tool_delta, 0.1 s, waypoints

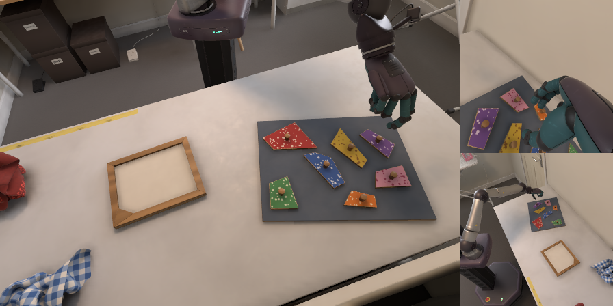R 315 462 394, 4 99 -13, 37 -13 -92, 44, tips 15 16 124, 24 76 125, 6 76 125, -10 40 66, -21 39 60. Camera 614, -7 83 55, 100 9 0

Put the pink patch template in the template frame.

R503527524496503486497t500502500i500498500m500499500r500500500l500500499
